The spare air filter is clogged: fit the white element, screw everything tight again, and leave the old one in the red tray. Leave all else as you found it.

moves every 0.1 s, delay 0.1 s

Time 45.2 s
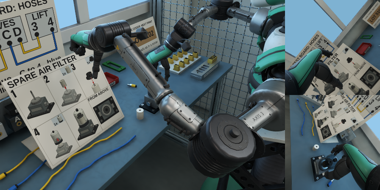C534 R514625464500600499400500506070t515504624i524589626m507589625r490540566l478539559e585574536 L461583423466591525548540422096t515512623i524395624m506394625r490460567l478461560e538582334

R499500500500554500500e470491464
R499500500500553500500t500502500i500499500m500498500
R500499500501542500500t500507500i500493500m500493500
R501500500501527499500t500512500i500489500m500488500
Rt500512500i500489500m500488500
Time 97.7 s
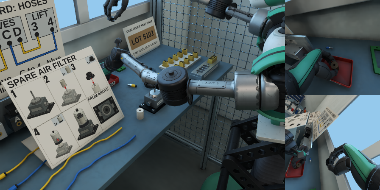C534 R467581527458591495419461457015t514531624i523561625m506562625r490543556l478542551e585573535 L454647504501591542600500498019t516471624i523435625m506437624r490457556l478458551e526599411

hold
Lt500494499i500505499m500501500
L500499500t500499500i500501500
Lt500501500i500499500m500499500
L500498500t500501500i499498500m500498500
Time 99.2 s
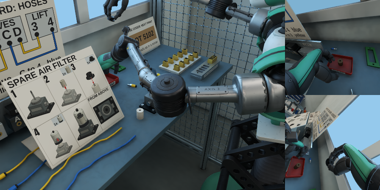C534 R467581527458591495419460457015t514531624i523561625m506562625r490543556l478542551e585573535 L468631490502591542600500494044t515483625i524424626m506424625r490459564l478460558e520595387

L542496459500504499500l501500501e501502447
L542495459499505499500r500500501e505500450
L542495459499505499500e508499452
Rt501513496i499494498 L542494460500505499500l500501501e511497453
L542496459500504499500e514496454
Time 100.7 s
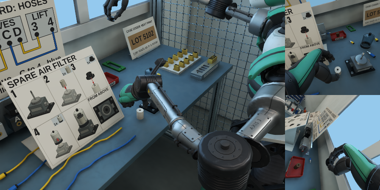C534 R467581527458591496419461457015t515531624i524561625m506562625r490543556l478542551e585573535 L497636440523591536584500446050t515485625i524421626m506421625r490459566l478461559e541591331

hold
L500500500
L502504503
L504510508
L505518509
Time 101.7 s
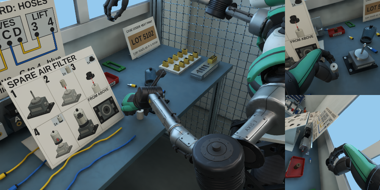C534 R467581527458591496419461457015t515531624i524561625m506562625r490543556l478542551e585573535 L498648443523591536584500446030t515476625i524431626m506430625r490459566l478461559e540595333

Lt500496500m500505500
hold
Lt500495498i500503499m500502499
Lt501488497i499505498m500504498r500500497l501499498
Lt501489497i499504498
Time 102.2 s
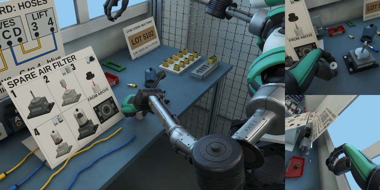C534 R467581527458591496419461457015t515531624i524561625m506562625r490543556l478542551e585573535 L499649443523591536584500446021t515472624i524437626m507435625r490459565l479461559e540595333

Rt502513496 Lt501489497i499506498m499505498r500500497l501499497
L500499500r500500497
Ll500500498
Lr500500497l500500498
hold
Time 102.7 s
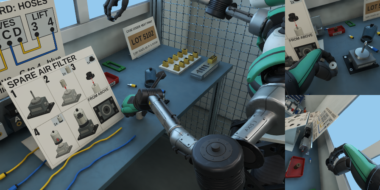C534 R467581527458591496419461457015t516531624i524561625m506562625r490543556l478542551e585573535 L498649443523591536584500446020t515471624i524437625m506435625r490459560l479460555e540595333

L500499500r500499497l500499498
hold
Lr500499497l500499498
hold
hold
L501487501500501500500r499499499l500499498
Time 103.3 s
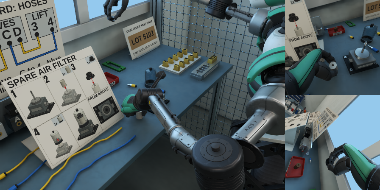C534 R467581527458591496419461457015t516531624i524561625m506562625r490543556l478542551e585573535 L498648443523591536584500446020t515471624i524437625m506435625r490458557l478459552e540595333

L502474502500502500500
L502458503500503501500e498487500
L503450504500503500500e497485501
L505444508500504500500
L510447513500505500500t501489497i499507498m500506498
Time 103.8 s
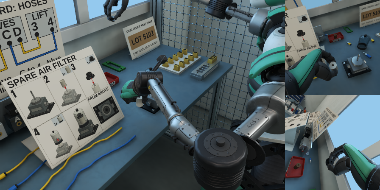C534 R467581527458591496419460457015t516531624i524561625m506562625r490543556l478542551e585573535 L500628445524591535582501443020t515471624i524437625m506435625r490458556l478458551e538590334

L518458525499508501500t501487497m500507498
L525472536499510501500t501486496i499508498m500508497
Rt500512496 L528485542499511501500t501488497i499507498m500506498
L527495540500511501500t501487497e480500533
L519507527500507501500
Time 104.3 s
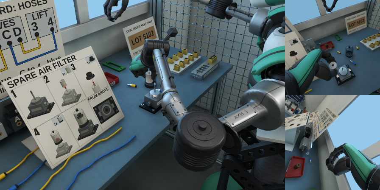C534 R467581527458591496419461457015t515531624i524561625m506562625r490543556l478542551e585573535 L511616461527592529571501430020t515471624i524437625m506435625r490458556l478458551e529589347

L509515511t501486496m500507497
L502512501i498507498
L500505499t502486496
hold
hold
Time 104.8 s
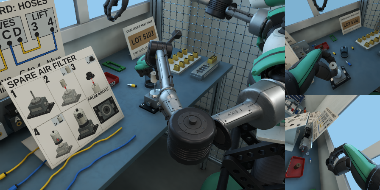C534 R467581526458591496419461457015t515531623i524561625m506562625r490543556l478542551e585573535 L513620464527592529570502428020t515471624i523437625m506436625r490458556l478458551e528590349

hold
L501500500
L502502500499500500500
L503504500
L502505500
L501506500
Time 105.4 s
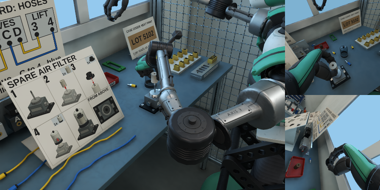C534 R467581527458591496419461457015t515531623i524561625m506562625r490543556l478542551e585573535 L514621464528592528570501428020t515471624i523437625m506436625r490458556l478458551e528591349

L500506500
L500506500
L500505500
L500505500
L500505500
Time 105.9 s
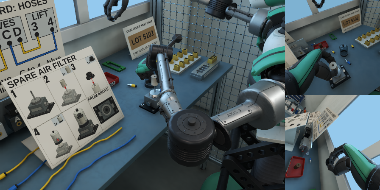C534 R467581527458591496419461457015t515531623i524561625m506562625r490543556l478542551e585573535 L514624464528592528570501428020t515471624i523437625m506436625r490458556l478458551e528592349

L500505499
L500505499
L501505500
L501506500
L501506500
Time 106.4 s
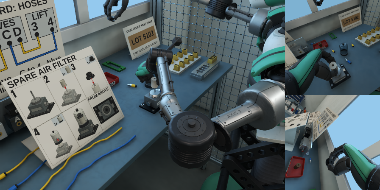C534 R467581527458591496419461457015t515531623i524561625m506562625r490543556l478542551e585573535 L514627464528592528570501428020t515471624i523437625m506436625r490458556l478458551e528593348

L500505500
L500505500
L500505500
L500505500
L500505500
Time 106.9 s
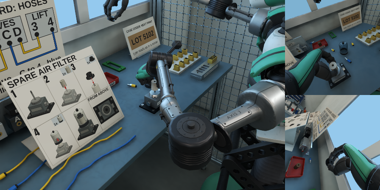C534 R467581527458591496419461457015t515531623i524561625m506562625r490543556l478542551e585573535 L514630464527592528570501428020t515471624i523437625m506436625r490458556l478458551e528594348

L500506500
L500506500
L500505500
L501505500
L501505500t500486496
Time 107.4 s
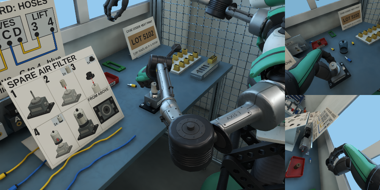C534 R467581527458591496419461457015t515531623i524561625m506562625r490543556l478542551e585573535 L514633464528592528570501428020t515471624i523437625m506436625r490458556l478458551e529595348

L501505500
L500504500
L500499500
L500499500
hold
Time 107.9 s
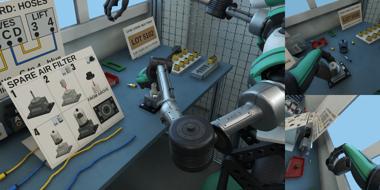C534 R468581527458591496419460457015t515531623i524561625m506562625r490543556l478542551e585573535 L514633464527592528570501428019t515471624i523437625m506436625r490458556l478458551e529595348

Rt499512497
hold
hold
R506504492502494499500 Lt501490498i500505499m500505499
R513510482503487498500 L500499500t500497500i500501500m500501500
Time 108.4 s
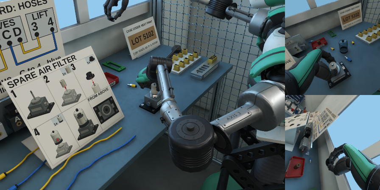C534 R468581526458591496419461457015t514531624i524561625m506562625r490543556l478542551e585573535 L514633464528592528570501428020t515471624i523437625m506436625r490458556l478458551e529595348

R521517471505479496500 Lt500501500i500499500m500499500
R525522465506473495500t501515496i499493498m500492497 L500496500t500501500i499499500
R528523460507470495500t501517494i499492497m500491496 L500487500t500502500i499498500m500498500
R528524458507469494500t502519494i498491497m500490496 L500476499t500502500i500497500m500498500
R529524458508469494500e493506494 L495465495500501503500t500506500i500493500m500494500r500501502l500501501
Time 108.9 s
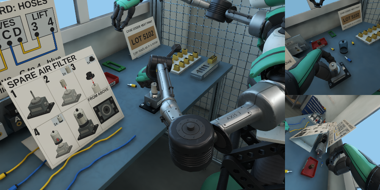C534 R478589513466593490438469428015t514532624i524561625m506562625r490543556l478542551e586578537 L514631464528592528570501428024t515473625i523435626m506434625r490458556l478458551e528595348

R529524457508469494500m500490495e492504492 L488458489500502507500t500511500i500488500m500489500r500500504l500502504
R529524458507469494500e490505490 L479458481500503511500t500511500i500488500m500489500r500501503l501503504
R529524457507469494500e488506488 L473463476500504514500r500501506l501501505
R529524457507469494500e487506486 L469466473500505516500
R529524456508469494500e485505483 L468466472500505517500t501501500r500501505l500500503
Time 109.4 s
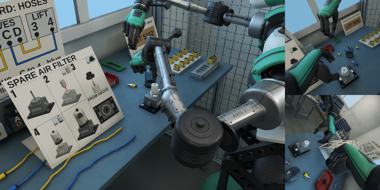C534 R495603490481597488488485402015t514532624i523561625m506562625r490543556l478542551e581582532 L504611456513595527565512425049t514485625i523421626m506421625r490459562l478461556e531587342

R529524457508469494500e484505480 L469466472500505517500
R529525457508469494500e483505478 L470467473501505517500l500500502
R528525458507469494500e484505476 L469467473501505517500r500500501
R526525461507469494500 L469468472500505517500
R517521474505470496500 L470469474500505516500l501500501
